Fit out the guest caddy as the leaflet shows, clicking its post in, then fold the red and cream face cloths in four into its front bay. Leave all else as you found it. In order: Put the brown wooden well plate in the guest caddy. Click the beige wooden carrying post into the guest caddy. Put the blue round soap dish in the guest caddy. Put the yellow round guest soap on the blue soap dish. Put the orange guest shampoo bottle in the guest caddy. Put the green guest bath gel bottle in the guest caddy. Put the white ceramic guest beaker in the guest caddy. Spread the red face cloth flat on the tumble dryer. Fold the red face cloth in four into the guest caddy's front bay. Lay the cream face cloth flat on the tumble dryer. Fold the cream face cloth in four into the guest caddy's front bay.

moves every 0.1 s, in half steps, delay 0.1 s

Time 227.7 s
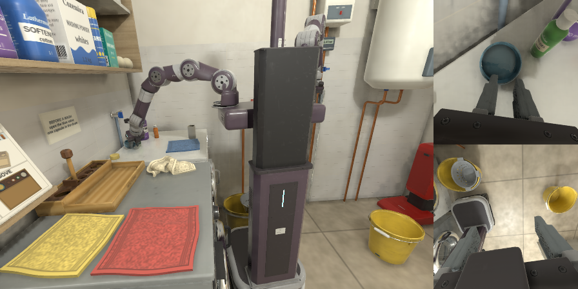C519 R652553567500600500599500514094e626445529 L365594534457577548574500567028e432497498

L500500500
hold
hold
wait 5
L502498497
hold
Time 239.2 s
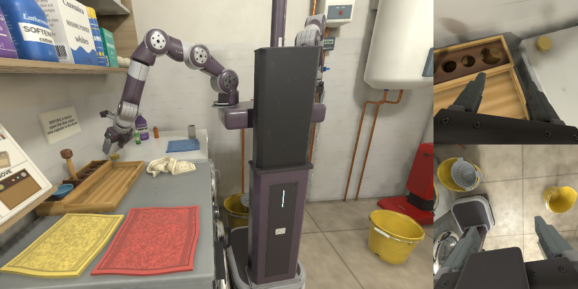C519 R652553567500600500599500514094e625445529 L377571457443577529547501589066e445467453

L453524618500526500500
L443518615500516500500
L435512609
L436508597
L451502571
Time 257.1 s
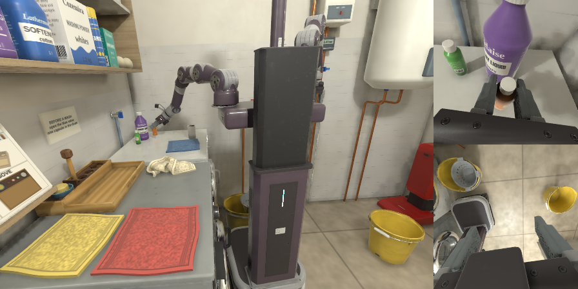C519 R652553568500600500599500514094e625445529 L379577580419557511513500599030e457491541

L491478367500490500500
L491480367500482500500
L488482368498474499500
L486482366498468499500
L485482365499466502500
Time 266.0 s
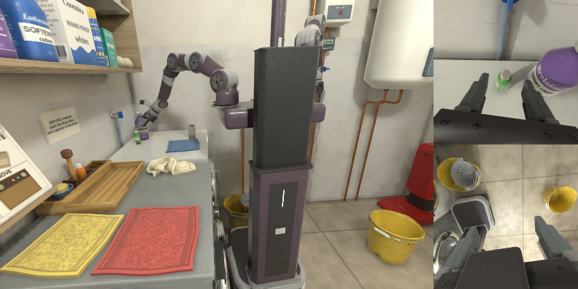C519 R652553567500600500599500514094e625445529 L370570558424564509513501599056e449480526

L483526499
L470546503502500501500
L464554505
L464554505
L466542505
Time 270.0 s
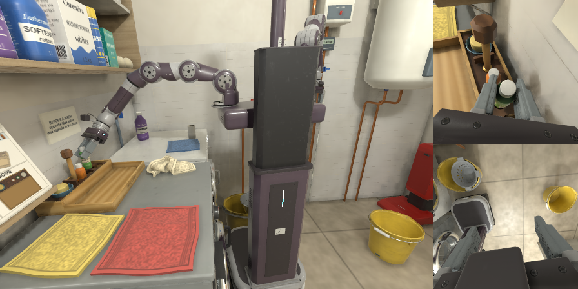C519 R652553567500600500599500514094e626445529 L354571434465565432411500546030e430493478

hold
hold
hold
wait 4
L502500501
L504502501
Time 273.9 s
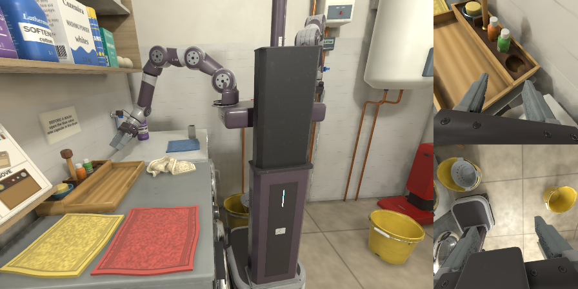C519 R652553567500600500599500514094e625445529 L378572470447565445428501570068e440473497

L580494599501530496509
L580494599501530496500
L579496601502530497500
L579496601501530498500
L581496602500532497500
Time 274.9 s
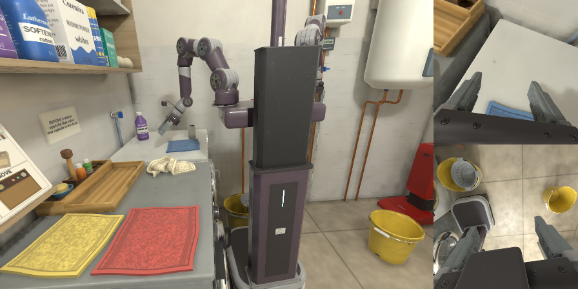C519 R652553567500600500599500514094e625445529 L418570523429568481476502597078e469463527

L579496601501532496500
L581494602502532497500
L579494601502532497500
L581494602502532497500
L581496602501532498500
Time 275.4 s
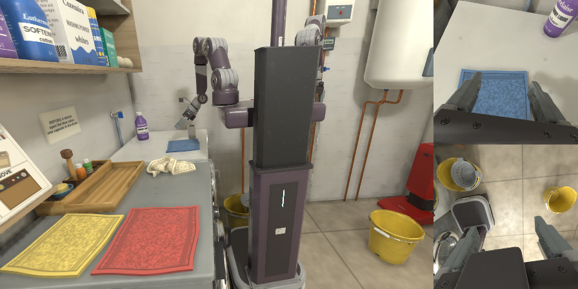C519 R653553568500600500599500514094e625445529 L436569547428569499501502600078e484462536

L581496602501532498500
L576496598502530497500
L562496580501526496500
L542496554501518498500
L521498526501510498500
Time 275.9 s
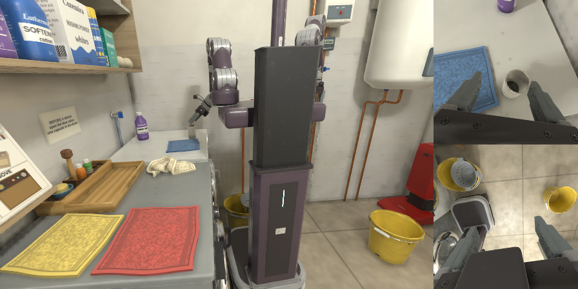C519 R653553568500600500599500514094e625445529 L457568573432570519527501596078e500462542

hold
hold
hold
hold
hold
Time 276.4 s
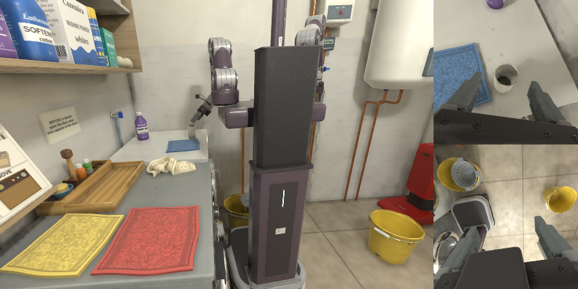C519 R653553567500600500599500514094e625445529 L458568576432571521530501595078e501462542

L498500496
hold
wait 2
L492510501
L481526505
L470546510
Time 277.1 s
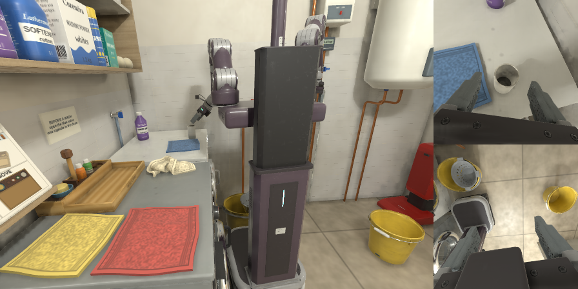C519 R653553567500600500599500514094e625445529 L456571576432571521530501595078e499464544

L462558514
L462556514501500498500
L467546510
L478532506
L486520502
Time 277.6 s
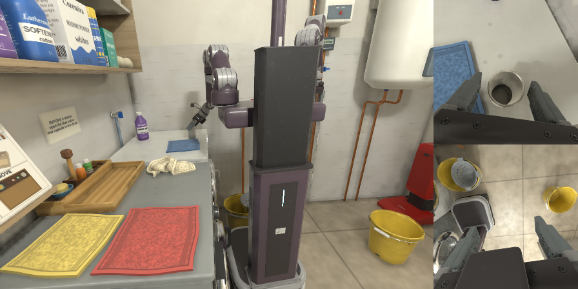C519 R652553568500600500599500514094e625445529 L448583579433571521530500596078e492477548

L493508500
L497502500502500501460
L498500499502500501460
L498500499500500500460
L498500499500500500490
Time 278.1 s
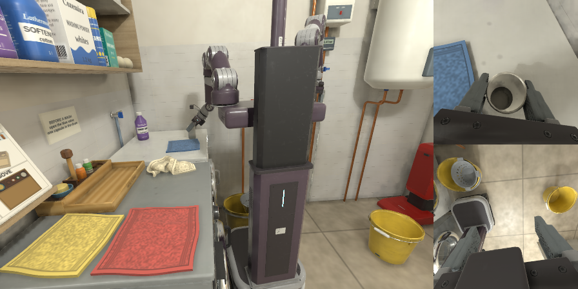C519 R653553567500600500599500514094e625445529 L447585580432570521530500595056e492478549

L498500499500500500490
L498500499500500500490
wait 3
L500484497
L495468494
L479458474500494500500
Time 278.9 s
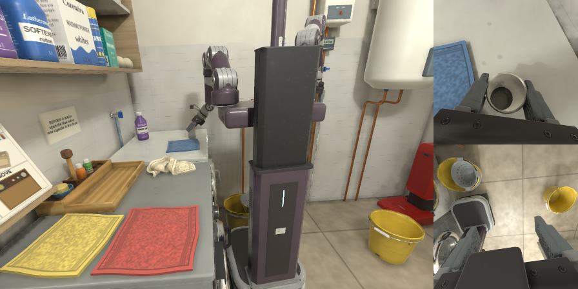C519 R653553568500600500599500514094e625445529 L447583580432570521530500595056e492475548

L460460447500486500500
L436468416500474500500
L420478394500466500500
L416484389500466500500
L420486391500466500500
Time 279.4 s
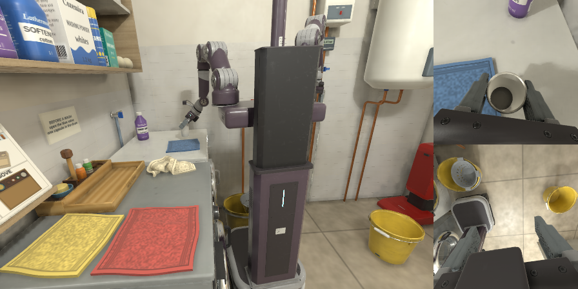C519 R653553567500600500599500514094e625445529 L433575561430571509512499599056e480468538

L421486389499466502500
L419484388499466502500
L421484389499466502500
L420484391499466502500
L421484392499466502500
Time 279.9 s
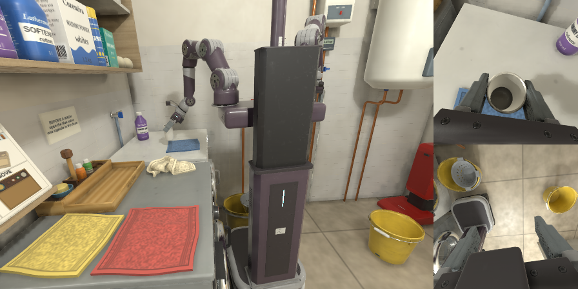C519 R652553567500600500599500514094e625445529 L414572536430571490486500599056e468465528

L421484392500466500500
L422486391500466500500
L419484388500464503500
L418484387500464503500
L419484388499466502500
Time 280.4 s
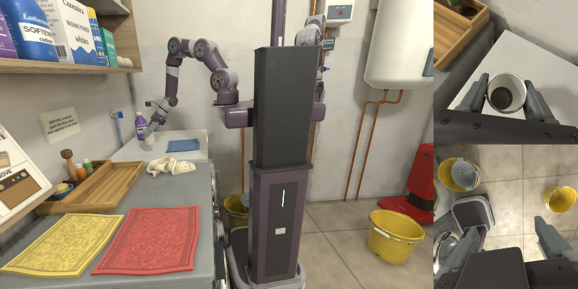C519 R652553567500600500599500514094e625445529 L394569508437571470457500590056e454464513

L422484391499466502500
L422484391499466502500
L423484393499466502500
L424484395499468502500
L422486391499468502500
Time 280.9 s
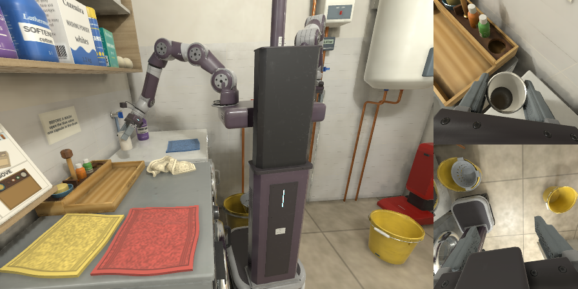C519 R652553567500600500599500514094e625445529 L374566479449571452431500573056e442468499

L422492388499468502500
L433506403500474503500
L447520422500484503500
L464526445
L480522467498498503500
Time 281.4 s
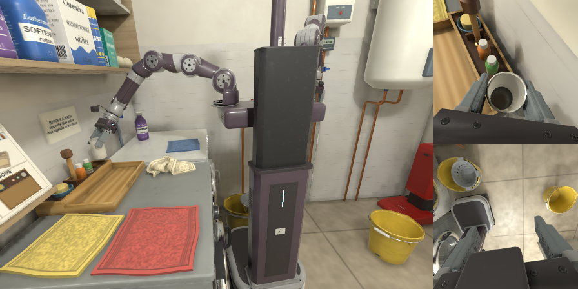C519 R652553567500600500599500514094e625445529 L355568452463572441416500554056e431485485

L492512484
hold
L501498498
hold
hold
hold
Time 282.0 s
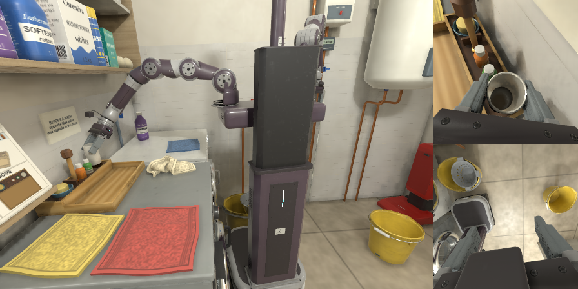C519 R652553567500600500599500514094e625445529 L353570449462571440415500553056e430488484

hold
L504496501
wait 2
L503496500
hold
L503498500
L503500502
L505504504
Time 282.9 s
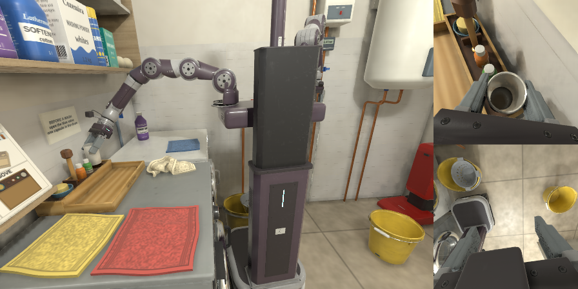C519 R652553567500600500599500514094e625445529 L353570449462571440415500553056e430488484

L505510504499500502500
L505518504
L503522502
L503528500
L503534500
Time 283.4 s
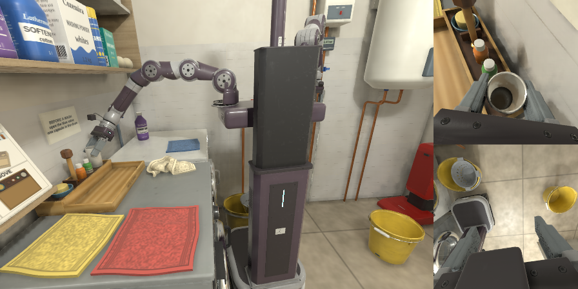C519 R652553567500600500599500514094e625445529 L354574450462570440415500553056e430491484

L503534500
L503526500
L503514500
hold
hold
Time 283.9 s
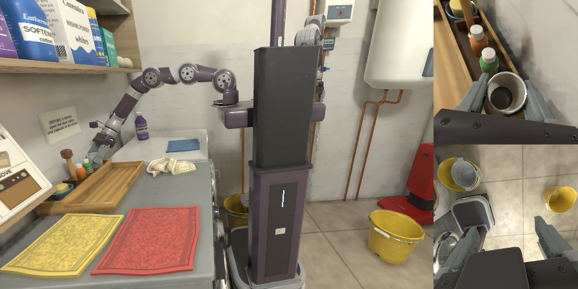C519 R652553567500600500599500514094e625445529 L354582450462570440415500553056e429498484

hold
hold
R482502501500494500500 L503498500500500500510
R456506504502488501497 L503496500500500500506
R421510508502478501500
R393514509502468501487 L502496501
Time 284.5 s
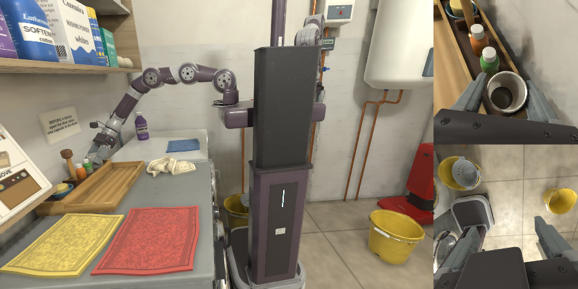C519 R648554568500600500598500518091e623445529 L354582450462570440415500553062e429498484

R380514512502464501500 L507488508
R375514513502464504487 L514476518
R375516513502464504500 L526458535501502498500
R375516513502464504487 L540448556502504497500
R376516511502464504500 L557454584506510492500
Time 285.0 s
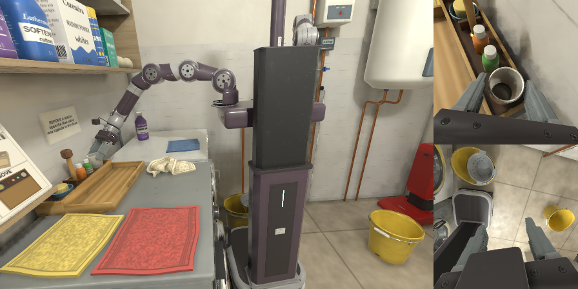C519 R615558571500600501587499549053e606444532 L357576455461570441416500554062e431487488

R376516511502464504496 L571472605509516484495
R375514513502462504500 L578488612510520480500
R373514511502462504500 L578496612511522478496
R374514510504464505500 L579500611511522478500
R377514509504464505500 L583500609513522480495
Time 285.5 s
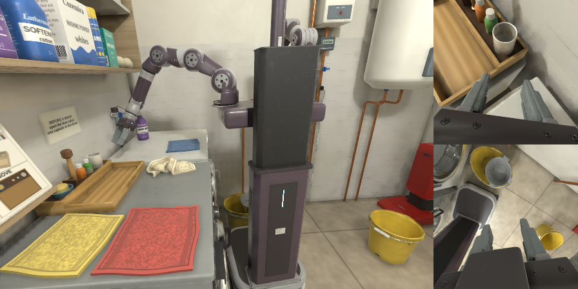C519 R586561574499600502569499573048e594447535 L373571480462578451425505566053e438474499

R376514511502464504500 L586500608513522480500
R374514510501464506500 L589500608513522480500
R374514510501464506500 L590500609511522478500
R373514511502464504500 L593498609511522478500
R377514509502464504500 L591500602513522480500
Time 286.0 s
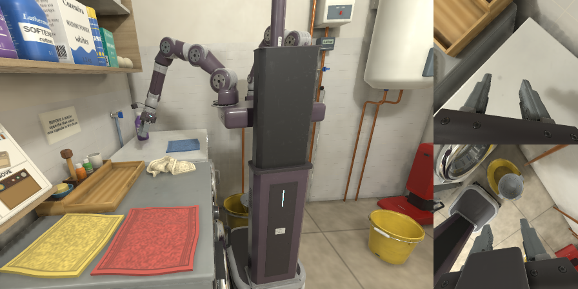C519 R550566577497600502540499592048e573455539 L396572512468589468443509582048e450463514

R376514508502464504500 L590500599513522480500
R373514509504462505500 L591500602513522480500
R374514510504462505500 L592498603513522480500
R377514509502464504500 L591500605513522480500
R380512509502466504500 L593498606511522478500
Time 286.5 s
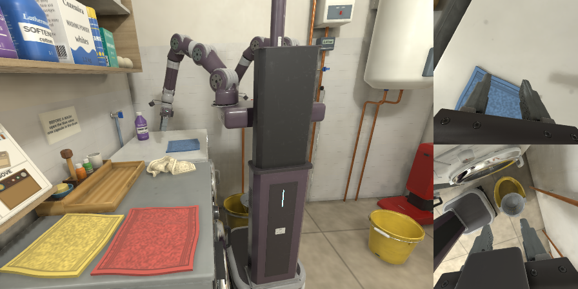C519 R518570580494600502508498600048e555469541 L418572539479596483462508592048e461459525

R407510507502474504500 L591500605511522478500
R439506504502482504500 L588498605513522480500
R469502501503490502500 L591498605513524480500
L588496602513522480500
L571498582511518483500
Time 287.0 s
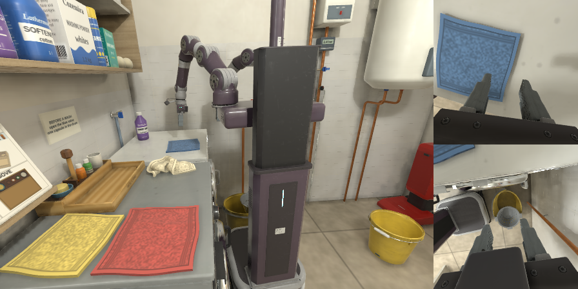C519 R500572582493600502490497599048e548478542 L438572564491599494481504598048e469460534

L549498558510512487500
L527498528
hold
hold
hold
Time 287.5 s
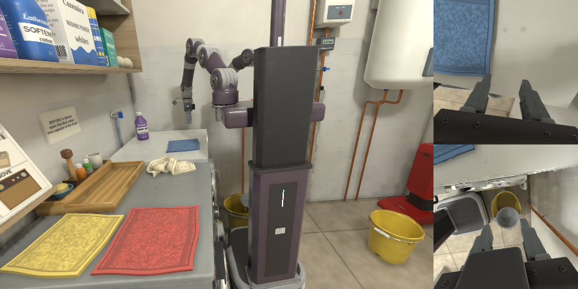C519 R499572582493600503490496599048e547478542 L449572577500600500490500599048e473462539

hold
hold
R504498498
R504496498
R504496498
hold
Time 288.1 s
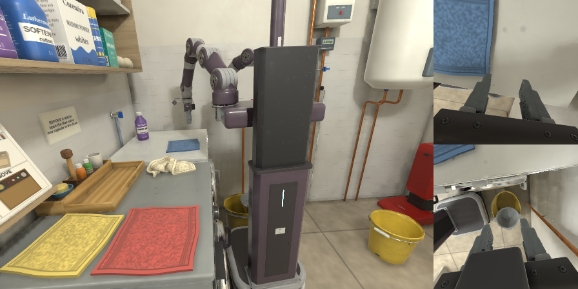C519 R500572582493600503490496599048e548477542 L449572577500600500490500599048e473462539

hold
B499500503
B494499511
B488498523
B481497535
B475497547
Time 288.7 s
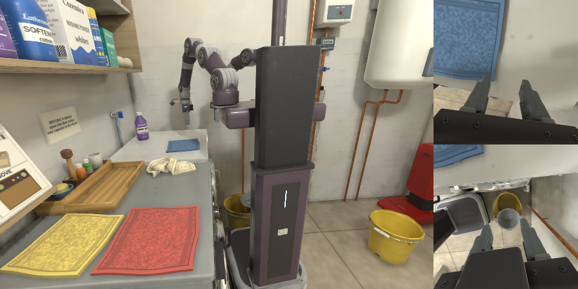C519 R495572575493600502484497599048e545477537 L444572567500600500484500599048e471462529

B469495558
B466494566
B462493573
B460493578
B458492581
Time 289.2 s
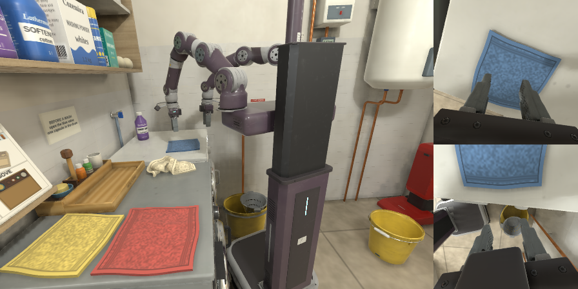C519 R480572544492600501464497593048e538477520 L433572525500600500463500593048e467462499

B458492580
B458493580
B461493576
B464493570
B468494562
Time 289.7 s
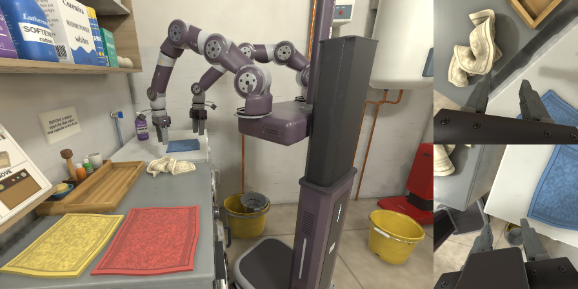C519 R472572499492600499439496579048e534477493 L432572468500600501439499579048e471462453

B472496553
B478497542
B484498531
B491499518
B497500509
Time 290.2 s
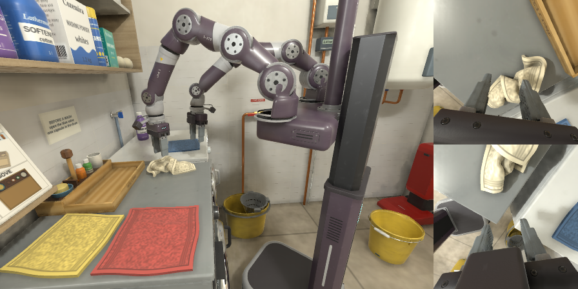C519 R473572473493600498427496568048e535477475 L438572436500600501427499568048e481462423

B502500509
B505501519
B507502532
B509503544
B511504554
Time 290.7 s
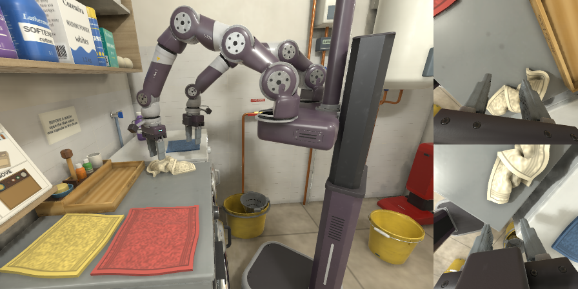C519 R467572464493600497421497561048e529477471 L436572424500600500421500561048e480462415

B513505562
B515505570
B517506576
L502498501 B517506579
B517507581
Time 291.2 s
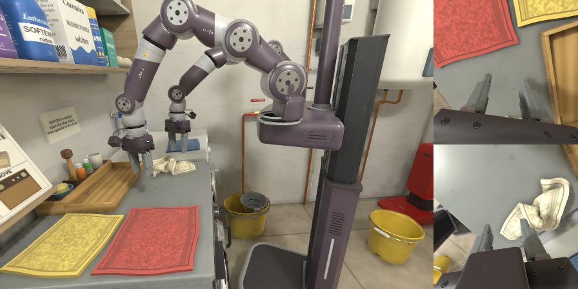C519 R455572439494600495409497542048e516477461 L434572393500600500409500542048e479462396

B517506582
B516506579
B515506573
B514505567
B513504559
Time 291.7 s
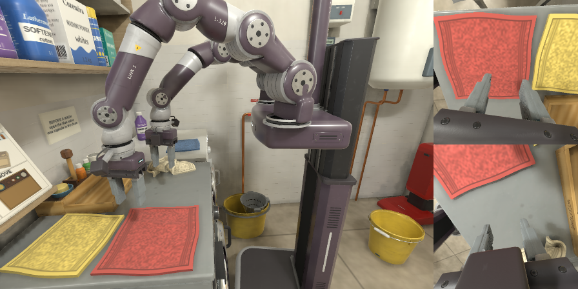C519 R450572404495600494401496515048e502477442 L441572353499600500401499515048e484462369

B511504550
B508503539
B505502528
B503501515
hold
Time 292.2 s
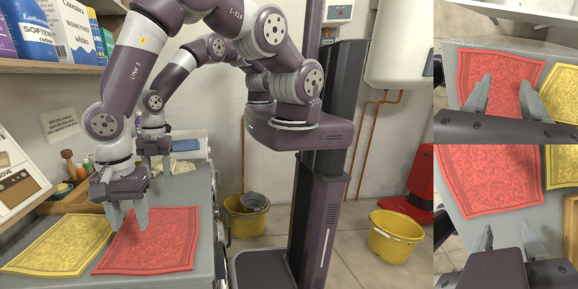C519 R451572385496600493400496500048e496477428 L450572334499600500400499500048e491462354

hold
hold
hold
hold
R502516501 L503514500
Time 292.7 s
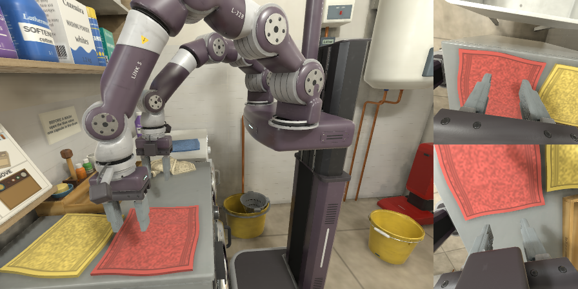C519 R450572385496600493400496500048e495477428 L450572334500600500400500500048e491462354

R502538501501502498500 L506534499
R503566500502504497500 L508560496
R504584498502504497500 L508580493
R504590498502502497500 L508586493
R504582498501502498500 L509578494
